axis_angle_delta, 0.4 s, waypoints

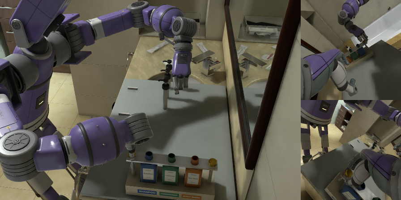R 469 -63 181, -1 0 -100, -53 85 0, 34, tips 15 22 124, 24 72 126, 6 71 125, -10 40 66. L 519 204 277, 0 1 -100, -35 94 1, 32, tips 16 -15 109, 16 -79 109, 6 -44 74, -10 -40 66. Base. Camera 826 -669 921, -34 72 -60, 90 43 0

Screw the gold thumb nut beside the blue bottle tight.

right position: 0.0 0.0 -0.4; rotation: -0.38 -0.92 -0.03 0.7; gripper: 2.2; thumb: 0.0 0.6 0.0; index: 0.0 -0.9 0.0; middle: 0.0 -0.6 0.0; ring: 0.0 0.0 -0.1
left position: 0.0 0.0 0.0; gripper: 3.2; thumb: 0.0 0.0 0.0; index: 0.0 0.0 0.0; middle: 0.0 0.0 0.0; ring: 0.0 0.0 -0.1
base: 0.0 0.0 0.0
